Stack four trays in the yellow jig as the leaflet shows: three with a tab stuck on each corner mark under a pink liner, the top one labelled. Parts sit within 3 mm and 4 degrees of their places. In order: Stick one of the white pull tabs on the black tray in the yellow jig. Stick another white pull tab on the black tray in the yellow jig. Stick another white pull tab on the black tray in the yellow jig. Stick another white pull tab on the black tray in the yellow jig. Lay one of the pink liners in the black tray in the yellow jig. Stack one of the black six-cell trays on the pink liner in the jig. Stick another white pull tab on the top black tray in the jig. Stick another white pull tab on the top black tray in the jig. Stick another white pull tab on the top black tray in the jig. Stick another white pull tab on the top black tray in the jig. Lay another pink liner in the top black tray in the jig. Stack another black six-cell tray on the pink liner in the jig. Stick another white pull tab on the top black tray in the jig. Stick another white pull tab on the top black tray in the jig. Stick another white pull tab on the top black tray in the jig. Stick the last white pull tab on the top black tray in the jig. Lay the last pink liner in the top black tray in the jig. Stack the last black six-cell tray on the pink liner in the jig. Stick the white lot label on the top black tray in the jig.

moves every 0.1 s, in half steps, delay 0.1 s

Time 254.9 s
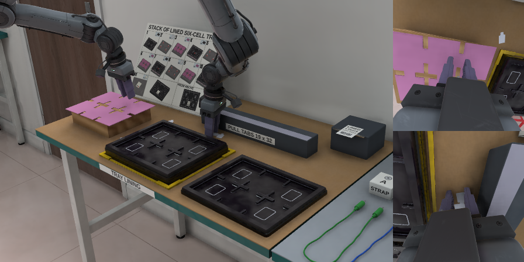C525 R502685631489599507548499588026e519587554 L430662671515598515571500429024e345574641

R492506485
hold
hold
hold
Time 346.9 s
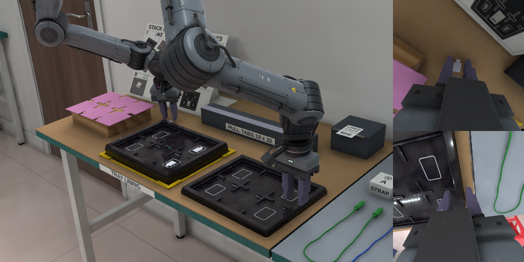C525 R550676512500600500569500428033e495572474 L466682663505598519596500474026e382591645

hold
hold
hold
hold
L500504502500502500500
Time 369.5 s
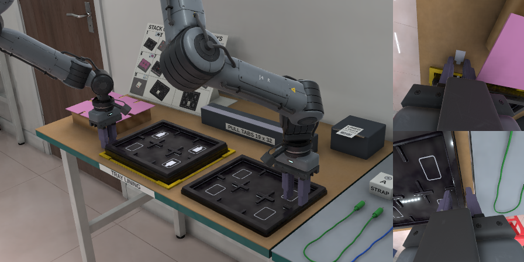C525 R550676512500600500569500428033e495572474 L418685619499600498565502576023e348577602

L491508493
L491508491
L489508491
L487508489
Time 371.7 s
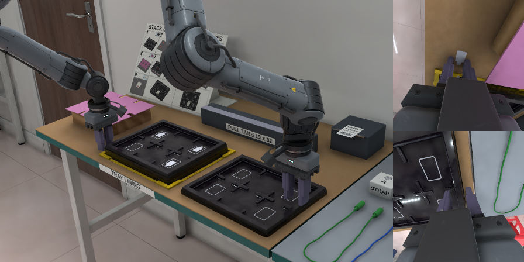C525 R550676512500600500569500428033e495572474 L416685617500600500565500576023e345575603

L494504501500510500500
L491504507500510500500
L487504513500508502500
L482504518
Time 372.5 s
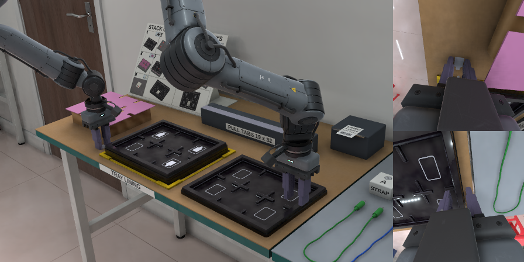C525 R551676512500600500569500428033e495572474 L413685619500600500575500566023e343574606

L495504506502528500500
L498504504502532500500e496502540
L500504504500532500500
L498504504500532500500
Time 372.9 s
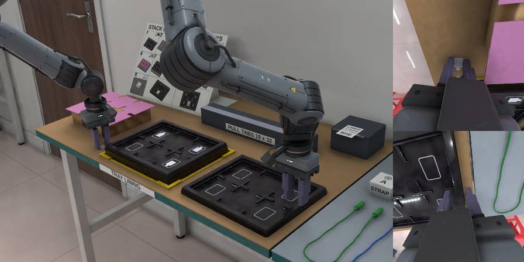C525 R550676512500600500569500428033e495571474 L413685619500600500588500548023e342574613

L497504506502532500500
L500504504500534500500
L500504504500534500500
L500504504500532500500
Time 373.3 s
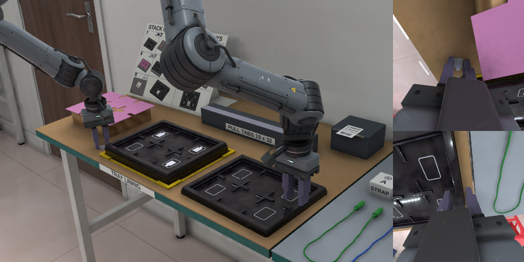C525 R550676512500600500569500428033e495571474 L412685620500600500597500525023e341574620

L502504500500532500500e504502537
L502504500500532500500
L502504498500532500500
L500504498500532500500
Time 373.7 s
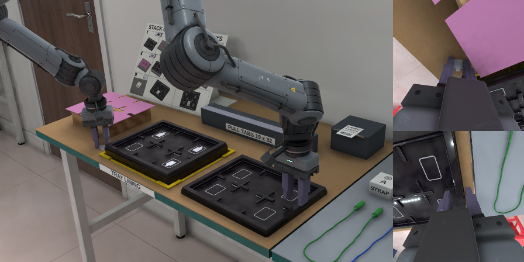C525 R550676512500600500569500428033e495571474 L412685620500600500600500501023e342574627

L498504498500532500500
L498504500500532500500
L498504500500534500500
L500504500500534500500
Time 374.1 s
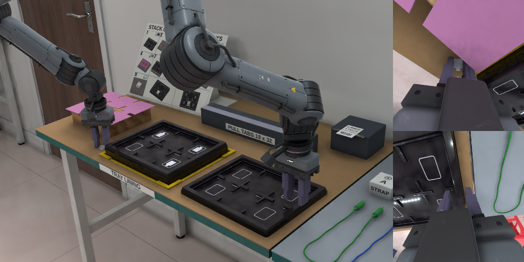C525 R550676512500600500569500428033e495571474 L412685620500600500597500477023e343574632

L500504500500532500500
L500504500500532500500
L500504500500528500500
L500504500500506500500
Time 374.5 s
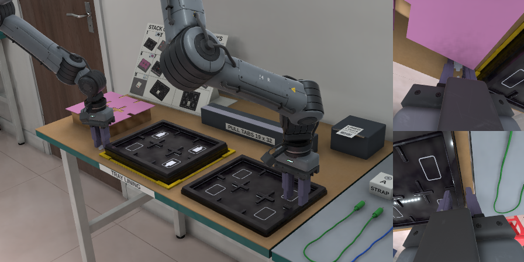C525 R550676512500600500569500428033e495571474 L412685620500600500589500455023e344574637

L500502500500486500500
L500496498500480500500
L502490500502484498503e494496499
L504486504511490495500e498496516
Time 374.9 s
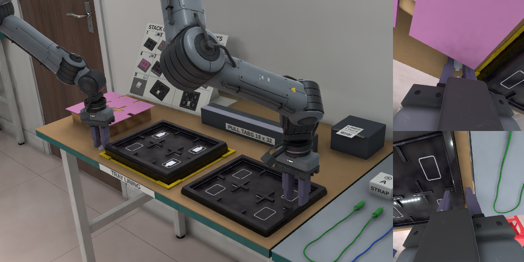C525 R550676512500600500569500428033e495571474 L412684620500600501594500465023e343573636

L503488508519496494500
L503490508523498493500
L503490508523498493500
L501494506515498496500
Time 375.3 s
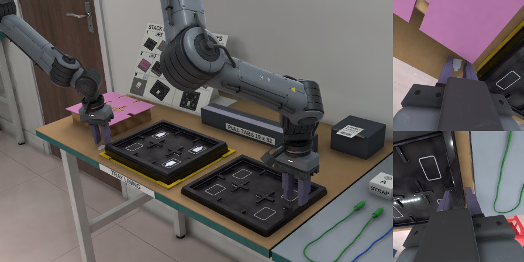C525 R550676512500600500569500428033e495572474 L413682622506599516595500467026e344574639

hold
L500500502502500500500
hold
hold
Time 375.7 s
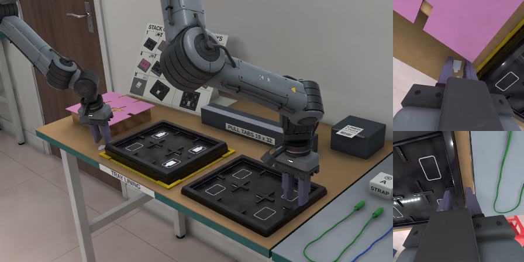C525 R550676512500600500569500428033e495572474 L413681622506598518595500468026e345574639

L500510498500498500500
L498518498
L500516498500498500500
L500512500
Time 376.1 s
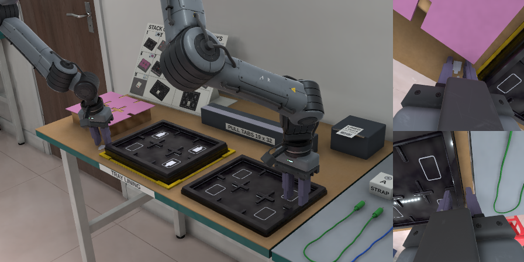C525 R550676512500600500569500428033e495572474 L413684622506598519595500469026e346575638

hold
L500504502500500500497
hold
hold
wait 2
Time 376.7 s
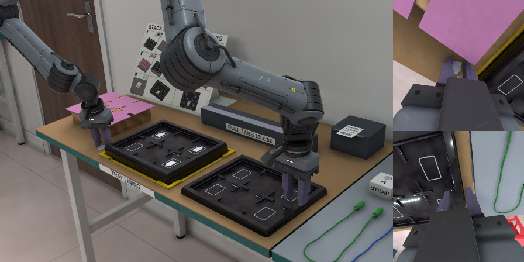C525 R550676512500600500569500428033e495572474 L413684622506598518595500469025e346575637

hold
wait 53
L500504502500500500497
L500504502500500500496
hold
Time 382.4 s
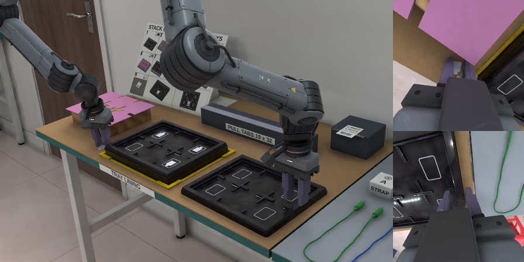C525 R550676512500600500569500428033e495572474 L413684622506598518595500469023e346575637

hold
L498504500500500500497
hold
hold
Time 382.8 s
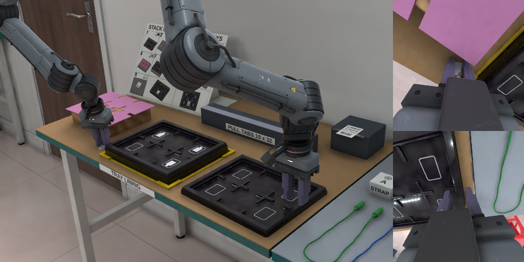C525 R550676512500600500569500428033e495572474 L413684622506598518595500469019e345575637

L500504500500500500496
L500504500500500500509
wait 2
L500504500510500497500
L500502498519500494500
L500502498523500493500
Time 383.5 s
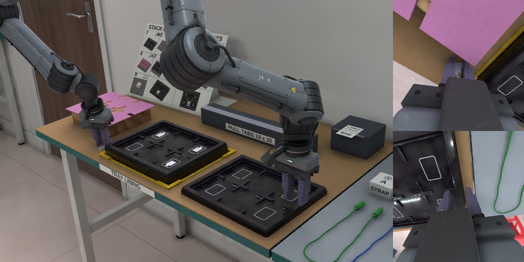C525 R550676512500600500569500428033e495572474 L413684622507597522595500469019e347577636

L500502500523500493500
L498502500523500494500
L498502498521500494500
L500504498513500495500e516512486
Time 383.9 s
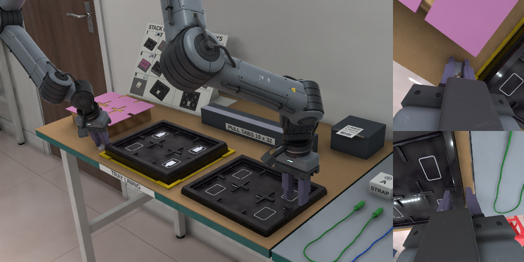C525 R550676512500600500569500428033e495572474 L413684622512592538595500469019e351581630

L500502500504500498500
L502494502
L500478498
L502456478500504500500
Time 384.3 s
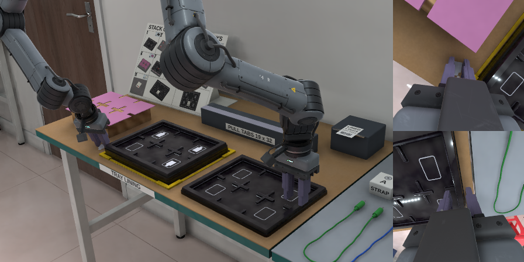C525 R550676512500600500569500428033e495572474 L413682622514590542595500469019e351581630

L505444458498510502500
L510448445498514502500e486494464
L517458441498516502500e484492442
L530474433496522502500e488492426
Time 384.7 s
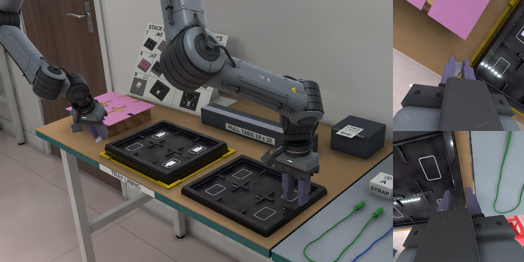C525 R550676512500600500569500428033e495572474 L414671612516591539592500461019e347579623

L548488433494528503500e503500436
L567498457494532503500e523514470
L584502487492532503500
L585510515493528505500
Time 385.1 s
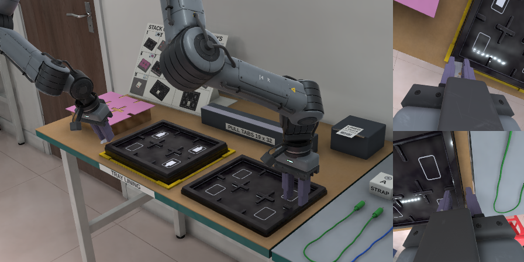C525 R550676512500600500569500428033e495571474 L426669601521593531582500442019e351581615

L577516531496524504500
L559520531496518502500
L536518524496510502500
L517510514
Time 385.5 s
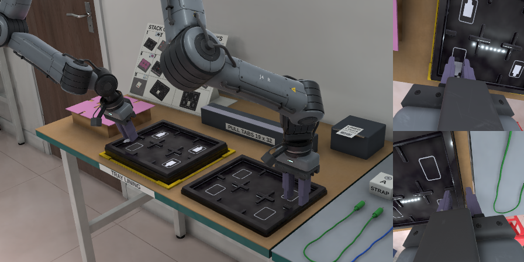C525 R550676512500600500569500428033e495571474 L441673606523594524572500430019e358586619

L506504505500502500500
hold
hold
L498512500500500500507
